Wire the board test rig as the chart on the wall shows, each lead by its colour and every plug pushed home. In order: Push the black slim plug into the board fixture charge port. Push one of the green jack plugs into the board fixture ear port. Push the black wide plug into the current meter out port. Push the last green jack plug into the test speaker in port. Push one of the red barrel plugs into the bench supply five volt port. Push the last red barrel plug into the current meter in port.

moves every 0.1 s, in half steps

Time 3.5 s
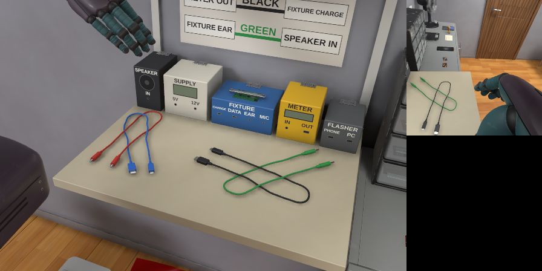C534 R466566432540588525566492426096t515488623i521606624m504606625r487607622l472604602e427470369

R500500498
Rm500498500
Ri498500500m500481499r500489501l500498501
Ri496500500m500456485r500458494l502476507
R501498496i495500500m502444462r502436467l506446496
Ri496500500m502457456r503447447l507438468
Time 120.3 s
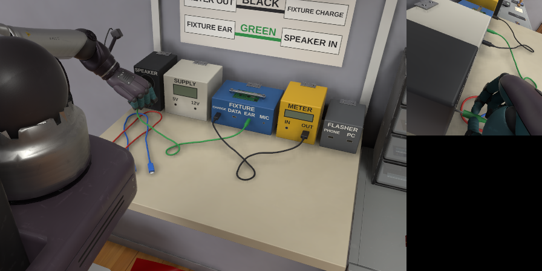C534 R460640495515594530591499458000t517535606i519553608m506545563r490543556l478541551e392565412

Re509506508
R505498505t501508496i502491494
R503496503500502500500t502510495i503489493
Rt502511494i503488492
Rt502513493i503486491
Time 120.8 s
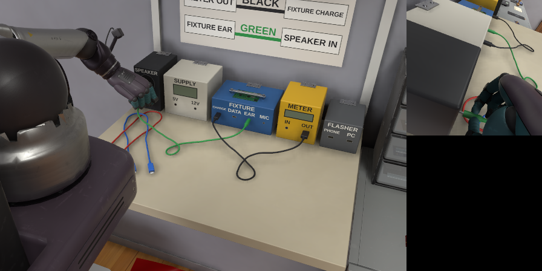C534 R460640496515594530590500457000t516535606i519554608m506545563r490543556l478541551e393565412

Rt502514492i503485490
R503498503t503517490i504483487
R503498503502498500500i504482487
R503498505t503518489
R503498505500496502500
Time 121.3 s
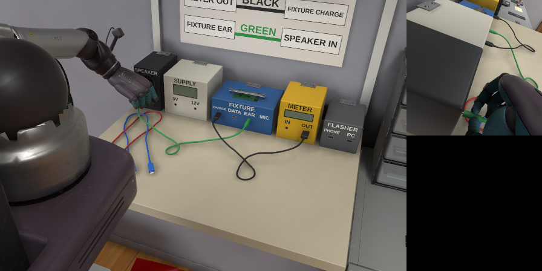C534 R460640496515594530590500457000t516535606i519553609m506545563r490543556l478541551e393565413

R503498507
R504498509
R504496511502498500500
R504496511
R505496513
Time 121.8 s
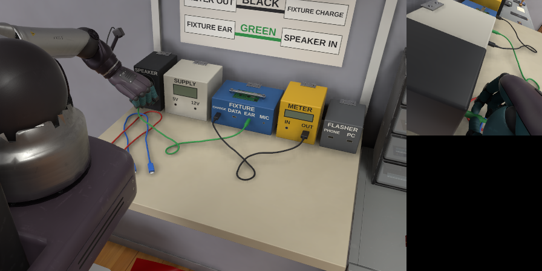C534 R460640497514594530591500458000t516535606i519553609m506545563r490543556l478541551e394565413

R505496515
R507496516
R506496518
R507498516
hold
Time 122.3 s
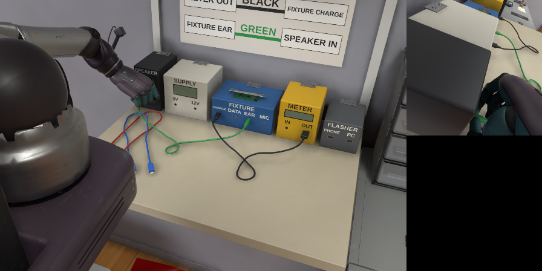C534 R461640498514594530591500458000t515536606i519554609m506545563r490543556l478541551e395565414

R505496513t505517490i504482486
R505498513
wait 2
R503496505
R500498498t504513493i503486490
R501498496t501505498i501495497
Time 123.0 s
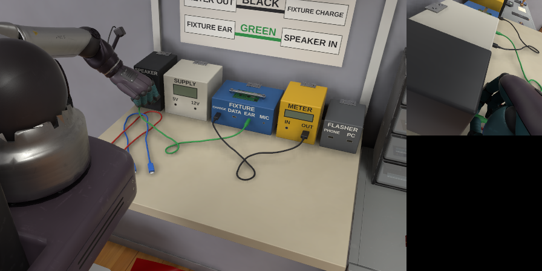C534 R461640499514594531591500459000t514536606i519554609m506545563r490543556l478541551e395565414

Rt500499500i500501500
Rt499496501i499503500
R502498498t499494501i499505500
Rt502492501i499511499m500499505r500498504l500500503
Rt503496500i499509499m500498507r500499503l500499503
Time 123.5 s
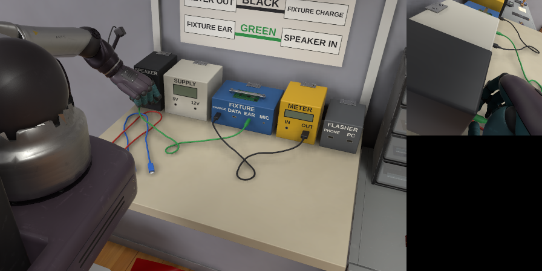C534 R461640499514594531591500459010t515528607i518562608m506544565r490542557l478541552e395565414

Rt503501499i499505499m500498508r500498507l501498506
R501494496t502503500m500500506r500499504l500499504
R496474489502500498500i500499500m500501504l500500503
R492452478507498497500t501501500i500499500m500501503r500500502l500500502e467482474
R484434458520492492500r500500502e430478436
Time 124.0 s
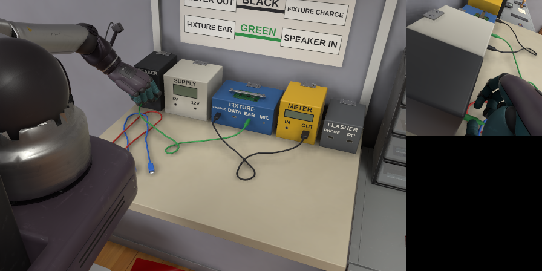C534 R460635497514593533591500459008t517531606i518564608m506543573r490541563l478540557e392563412

R480432441533482489500i500499500e406486402
R482450439539464488500r500500502l500500501
R489470447539450490500r500500502
R496488460532446493500
R499496467528450496500l501500501
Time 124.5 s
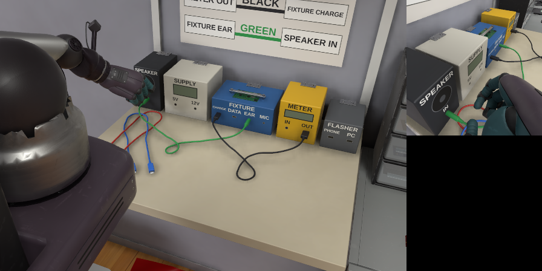C534 R457627488506581558599501488008t518531606i518564608m507543574r490540566l478540559e376557394

R502500470523456497500
R504500470521460496500
R503496474521464498500e618314590
R498492481520464500500e633350588
R492492482522460503500e634400580
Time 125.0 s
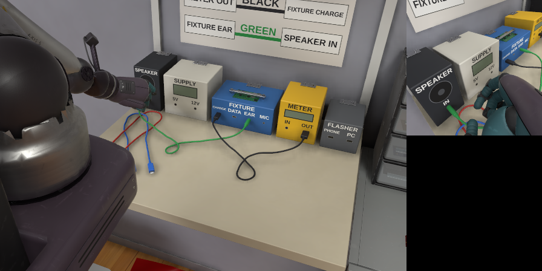C534 R457627483490572569599499516008t518531606i518564608m507544574r490541566l479540559e391525406

R490494478521448507500e630440573
R491494474519438508500
R492496470512430509500
R493498468505426505500t500499500
R493500466496426499500e580504539
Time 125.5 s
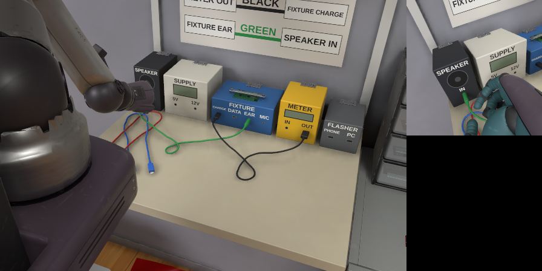C534 R453626478456564563582499558008t518530606i518564608m507544574r490541566l479540559e415516419

R495498466491426494500e559506529
R495498468486428487500
R496498471486430481500
R494498472487430477500
R494498472487430475500i500501500e512500502
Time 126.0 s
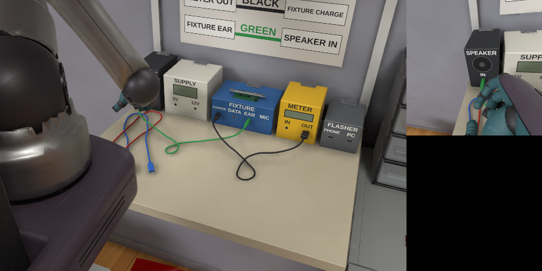C534 R450626470440575529543499591009t518530606i518564608m507544574r490541566l479540559e425516422

R492496472489430473500e502502500
R492496472493430474500e494506501
R490498471497430475500e491510502
R488502471499430477500e491520506
R486504470502430482500
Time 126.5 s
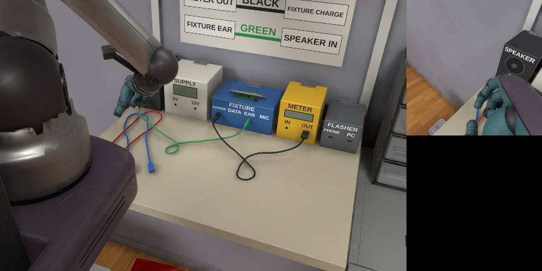C534 R448626464449586496493500600009t518530606i518565608m506544574r490541566l479540559e424517423

R486506470503428486500
R486508468502428490500
R489512467502428492500
R487514466501426496500e501538515
R485516466500426500500e499542514
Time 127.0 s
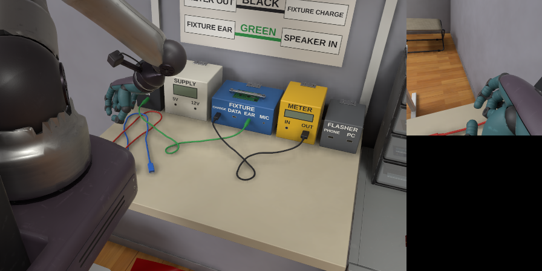C534 R445629456463589474443500582009t518530606i518565608m506544574r490541566l479540559e424523425

R484518468500426500500e495544513
R485522466502428500500t500499500e490542510
R483528464504430499500
R482538461507440497500
R485548464511462494500
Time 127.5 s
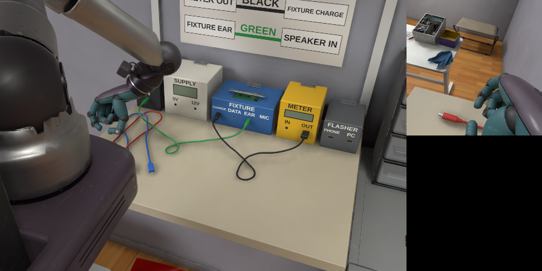C534 R442635449481590462411500545010t518529606i518565608m506544574r490541566l479540559e421531427

R490546469513482495500
R496532481509494496500
hold
hold
hold
hold
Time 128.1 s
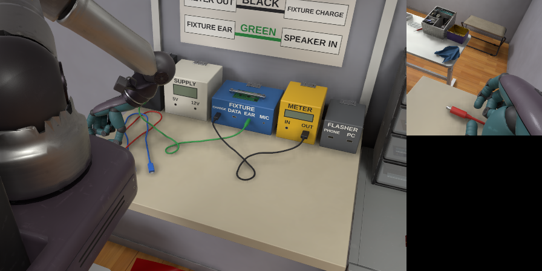C534 R441640446485593466408500540010t518529606i518565608m506544574r490541566l479540559e419534427

R491508486
R480518477500502500500
R477530473
R482532478
R491530484
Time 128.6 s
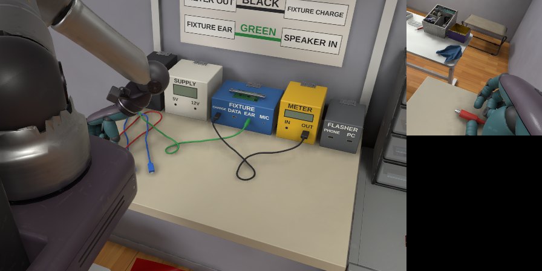C534 R437645443485593465409500541010t518529606i518565608m506544574r490541566l479540559e417536426

R496524491
R499516496
hold
Ri500501500
Rt500505500i501495500
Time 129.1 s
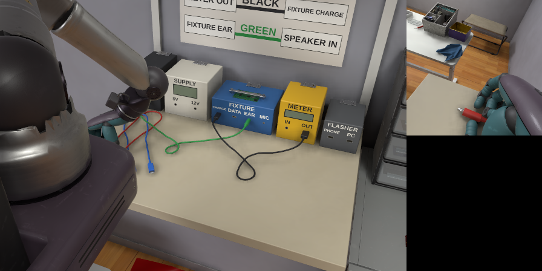C534 R437648442485593466409500541010t518529606i518564607m506544574r490541566l479540559e417538427

Ri500495500
R501502496
Ri500496501
Ri500496501
Rt499501501i500496501
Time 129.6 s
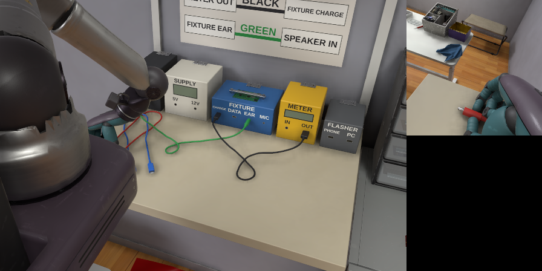C534 R437648442484593466409500541002t518534606i518558608m507544574r490541566l479540559e417538427

Rt500498500i500500501
Rt500504498i501496498m500500499r500500499l500500499
Rt501510494i502491494m500500497r500500497l500500497
Rt502515493i503487492
Rm500500497r500500497
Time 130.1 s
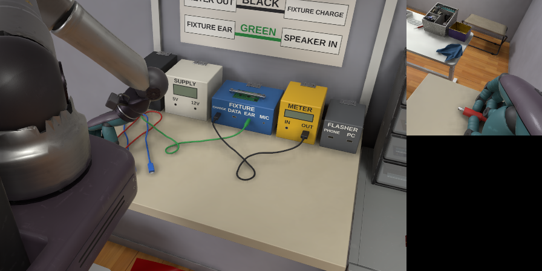C534 R437648442485593466409500541000t518535605i519556606m507544571r490540563l479540557e417538427

R502494498t501514493i502487493m500500497r500500497l501500498
R502488498m500500497l501501498
R502476498t501512494i502488494m500500497r500500497l501501498e491486494
R501464496t501508496i500492496m500500497r500500497l500500498e490480492
R501456496t501506497i498494497m500500497l500500498
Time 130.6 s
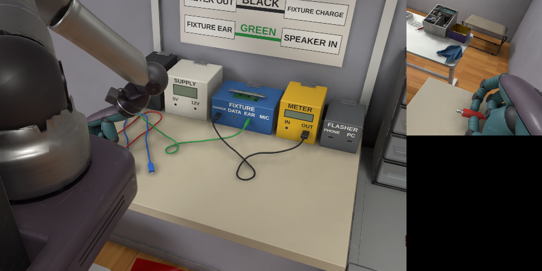C534 R437644442485593466409500541000t517535606i521556607m507544567r491540559l479540554e416536426

R500454498t502506497m500500497r500501497l500500498
R502462498m500500497l500501498
R500472498
R500484498i501495497m500501498r499501499
hold
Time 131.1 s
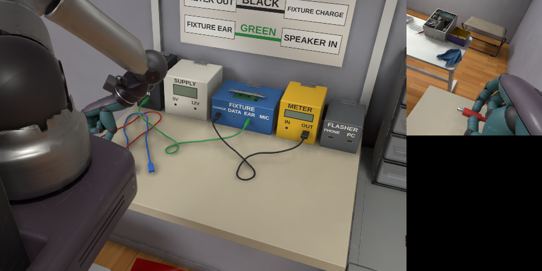C534 R437638442485593466409500541000t518535606i519556608m507544563r490542557l479541552e415531424

hold
Rr500501499l500501499
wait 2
R508496502502514500500
R515492507502528500500
R523488515500544500500
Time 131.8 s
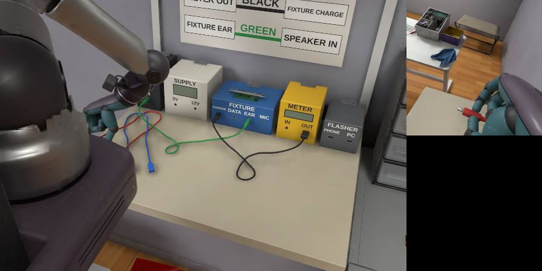C534 R438637443481593468413500549000t518535606i519556608m507545563r490543556l478542551e416529424

R529486518500554500500
R532486521500560500500e518478500
R532484521500562500500e515476497
R532484523500564500500e511478496
R532484523500564500500
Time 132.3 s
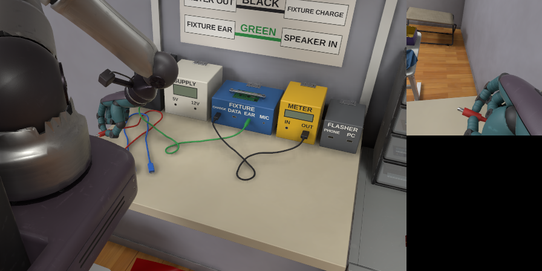C534 R444634449469593478442500582000t518535606i519556608m507545563r490543556l478542551e420525424

R532484521502564500500
R530488521502562500500
R530488521500562500500e496476489
R530490521500564500500
R530492521500564500500
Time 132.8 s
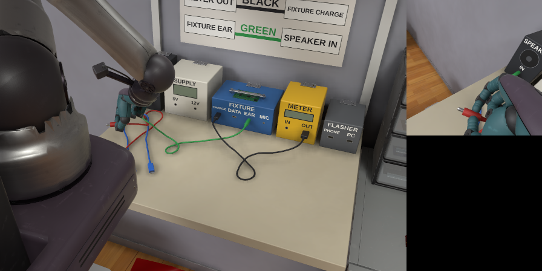C534 R450632454463593494485500599000t518535606i519556608m507545563r490543556l478542551e421519422

R530494521500564498500i501494497
R530498521500564498500e481484484
R528498520500564498500t501508496i501492496e474484480
R526498520500564500500t501510495i502491495e472488480
R526498520500564500500t501511494i502490494e470488479
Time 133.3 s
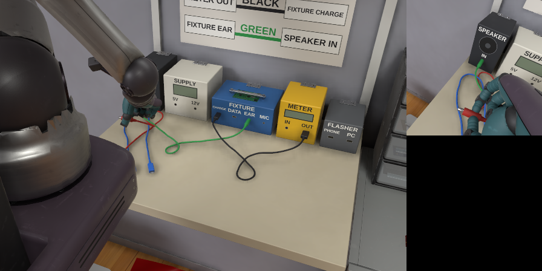C534 R456631460464593511531500595000t518535606i519556608m507545563r490543556l478542551e417515419

R528498522500562500500i502491494e468490479
R528498522500562498500i502490494
R526500522500562498500t502513493i503488493
R526498522500564498500t502514492i503487492
R526500522500564500500
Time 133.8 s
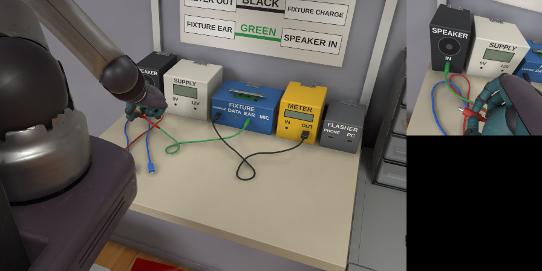C534 R462631466473593526570500571000t518536606i519556608m507545563r490543556l478542551e411513415

R526500522500564500500t502516491i503486491
R528502522500564500500
R526504524500564498500
R526506524500564498500
R524506523500564500500
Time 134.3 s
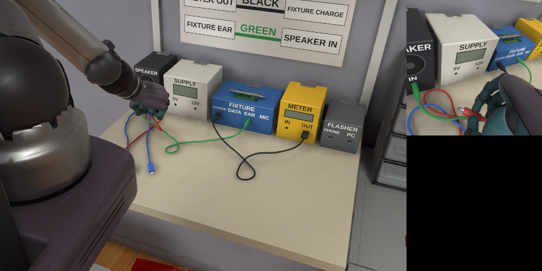C534 R468632471488593536595500532000t518536606i519556608m507545563r490543556l478542551e403517411

R526506524500564500500
R525508526500564500500t502514493i503487492
R525508526500564500500t502515492i503485491e474562507
R523508525500562500500e487560514
R525510526500562500500e501560523
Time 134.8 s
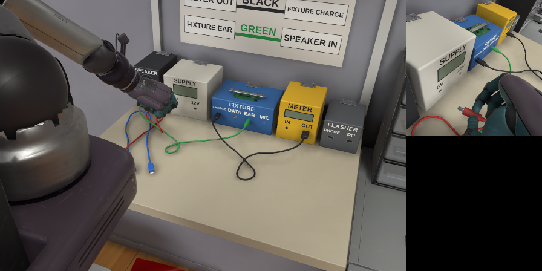C534 R474634477505593537599501486000t518536606i519556608m507545563r490543556l478542551e396528412

R527516528500558498500t502515491e512564529
R526526532498542500500e522562533
R520532533498524500500e522556529
R513526523500510500500e520538523
Rt502514493i503487492e512520513
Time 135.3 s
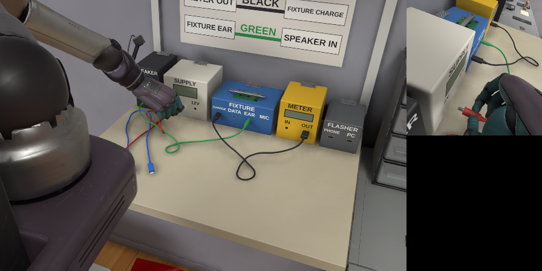C534 R478640483514593534593500462000t518536606i519556608m507545563r490543556l478542551e400540418

Rt501509496i502491495r500501499
Rt501507497i502493496
hold
Rr499500500
hold
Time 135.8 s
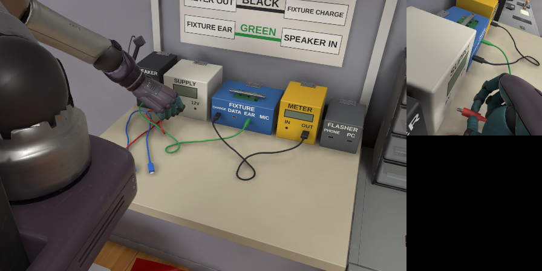C534 R478640484514593535593500462000t519535607i520556608m507545563r490543555l478542551e400540418

hold
hold
hold
hold
hold
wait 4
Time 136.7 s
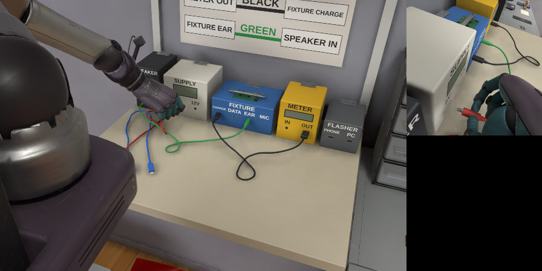C534 R478640484514593535593500462000t519535607i520556608m507545563r489543555l478542551e400540418

R504498501498502502500
R505498505496504501500
R506498509493506503500
R504498509495506503500
R506498509
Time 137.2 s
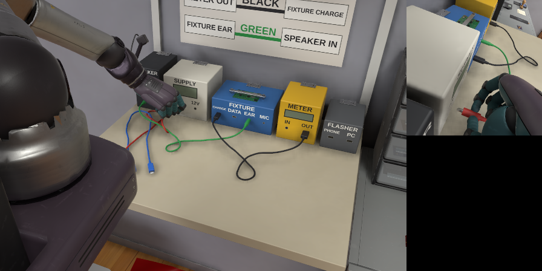C534 R479640485514594531591500459000t519535607i520556608m507545563r489543555l478542551e403540420

R506498509498502502500
R506498509
R505498507
R505498507
R505498505
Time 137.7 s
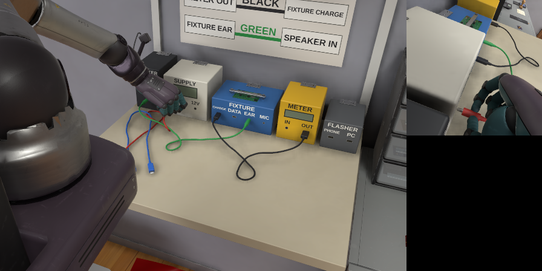C534 R480640487514594530591500459000t519535607i520556608m507545563r489543555l478542551e405541421

R505498507502502500500
R505498507502504500500
R503498507t502508496i500492495
R503498505t503510495i501490494
Rt503511494i501489493
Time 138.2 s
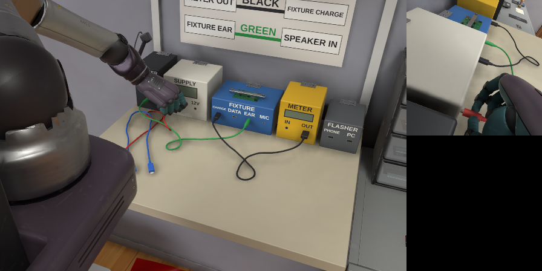C534 R480640488514594530590500457000t518535606i520556608m507545563r489543555l478542551e405542422

Rt503513493i502488492
Rt503514492i500485490
Rt504516491i500484488
Ri502485490
hold
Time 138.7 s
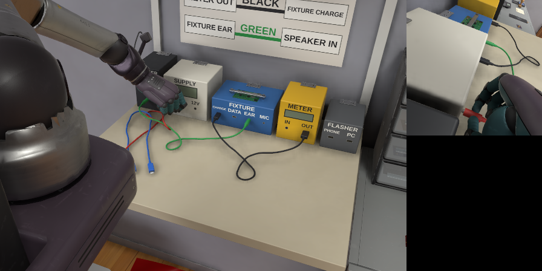C534 R480640488514594531590500457000t518536606i519555608m507545563r489543555l478542551e406542422

hold
R504498501
R506498501t504518489i503484488
R505498503500502500500i503483488
R507498506
R507498508
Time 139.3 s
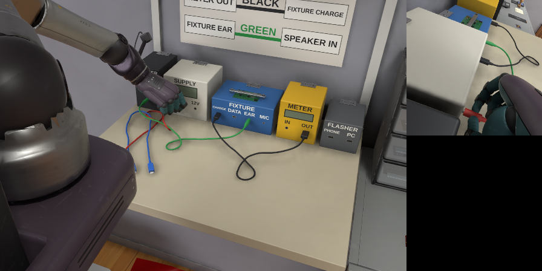C534 R480640489514594530590500457000t518536606i519556608m507545563r489543555l478542551e406542422

R508498510
R506498509
R508498512
R507496514
R507496514
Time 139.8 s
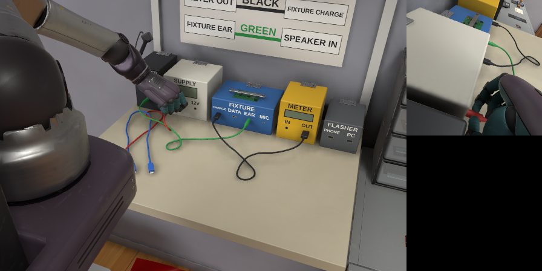C534 R480640489514594530590500456000t517536606i519556608m507545563r489543555l478542551e407543423

R507496516
R507498514
R506496511
R507496514
hold
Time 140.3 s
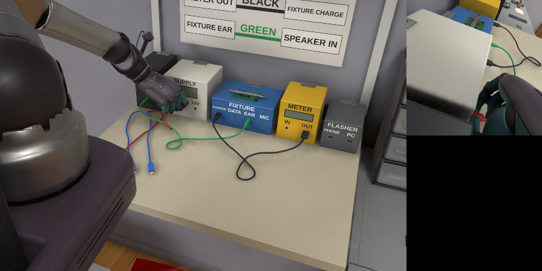C534 R481640490515594530590500456000t516536606i519556608m507545563r489543555l478542551e408544423

Rt504518489
hold
hold
R503498505
R500498498500500500500t503514492i503486491
R501498496t501505498i501495498
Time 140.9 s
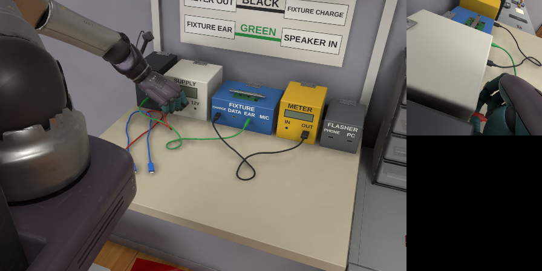C534 R481640491515594530590500456000t516536606i519556608m507545563r489543555l478542551e407543423

Rt500499500i500501500
Rt500496501i500503500
Rt500495501i499505500
Rt501493500i499508499m500499505r500498504l500498504
Rt501496500m500499506r500499503l500499503
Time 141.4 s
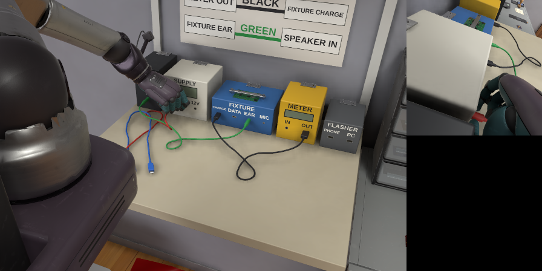C534 R481640491515594530590500456007t516531607i518561608m507544563r489542556l478542551e407543423

Rt502499500i500503500m500500506r500498507l501498506
R501494496m500500506r500499504l500500503
R498474489502500500500i500499500m500500506l500500503
R494452478507498497500r500500502l500500502
R484434458520492492500
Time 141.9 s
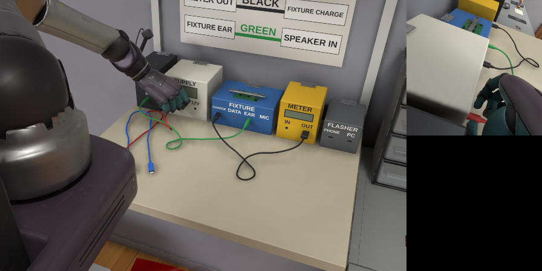C534 R480637489515594531590500457009t517530607i518564608m507544573r490540562l478540557e406540422

R480432442532482486500r500500502
R478450442537464488500r500500502l501500501
R484470452535450489500
R489488463532440493500r500500502
R493496468532436495500l500499501
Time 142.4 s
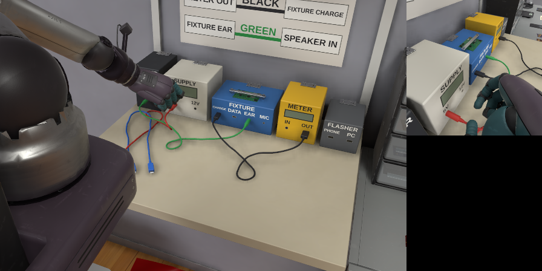C534 R476627481510583555598500481009t518530607i518564608m507544574r490540565l479540559e391533409

R492496470531434498500
R490496469530432502500
R490496471529432506500e544512542
R490498471529432508500
R489500473523430509500
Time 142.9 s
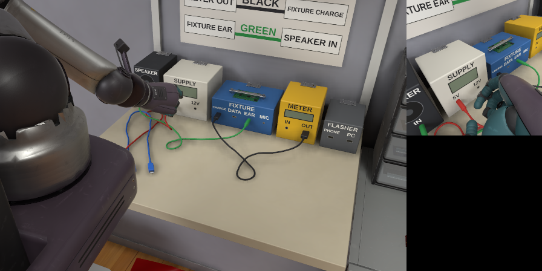C534 R473626476479569569596500529009t518530607i518564608m507544574r490540566l478539559e396533413

R489500473516430510500i500501500e571552562
R491498474509428506500e572558556
R491498476502428502500e568560547
R489498475495426497500e557552539
R488496479490428490500e545548528
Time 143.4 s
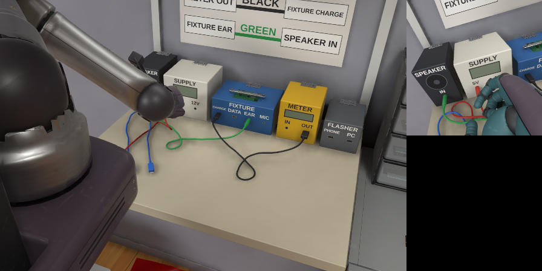C534 R469626470445565553569500573010t518530607i518565608m507544574r490540566l478539559e409544424

R488496479489428485500e532546521
R488498481490430481500t500499500e523550515
R488496481492430480500e520548510
R486498481494430478500e517544508
R484496480497430477500e510546502
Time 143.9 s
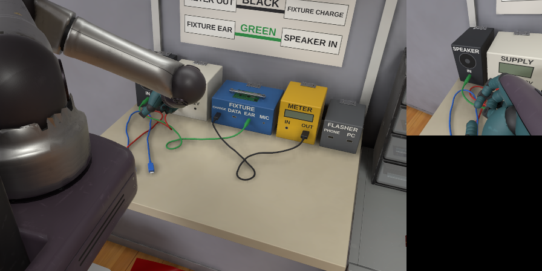C534 R465626465437576516524500597011t517529607i518565608m507544574r490540566l478539559e414554427

R482496480499430477500e511524504
R480496479501430478500e519490508
R480498479502432480500
R482498478504430480500
R481502475505430485500
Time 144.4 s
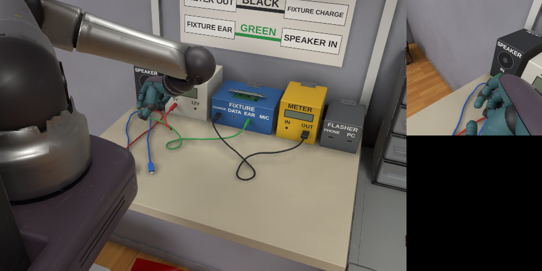C534 R461626460450585486474500597011t517529607i518565608m507544574r490540566l478539559e416555428

R479506475504428489500
R479508475506428493500
R481510475505428495500
R481512475503428497500
R479514475500428498500
